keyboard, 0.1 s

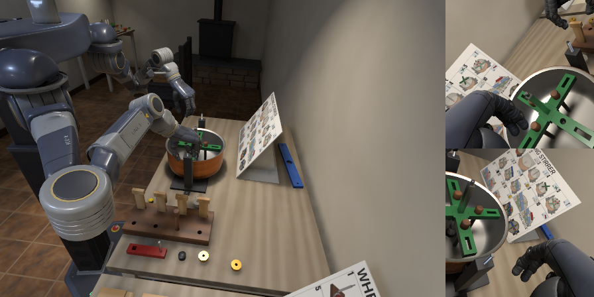R -97 475 626, 0 100 1, 81 -1 58, 40, tips 15 19 125, 24 75 126, 7 75 126, -10 40 66, -21 39 60. L -142 453 906, 0 100 0, -86 0 52, 32, tips 15 -23 124, 24 -70 126, 6 -70 125, -10 -40 66, -21 -39 59. Base. Camera 696, 4 57 82, 100 -7 0

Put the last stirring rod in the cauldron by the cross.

R> a2 f7 s23 q3
